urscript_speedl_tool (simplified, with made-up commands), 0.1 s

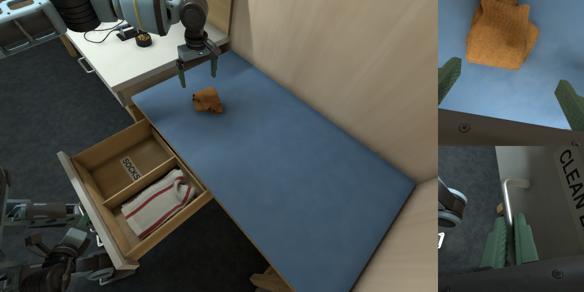R -403 706 139, -13 55 82, 59 -62 52, 10. L -45 472 572, 2 100 -5, -86 0 -51, 110. Base. Camera 1426, 5 85 53, 100 -6 0

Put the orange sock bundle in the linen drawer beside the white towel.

right: speedl(in_tool([0.000, 0.000, 0.000, 0.00, 0.00, 0.00]), a=5)
right: rq_move(254)
left: speedl(in_tool([0.000, 0.000, 0.000, 0.00, 0.00, 0.00]), a=5)
left: rq_move(1)
set_base([0.000, 0.000, 0.00])
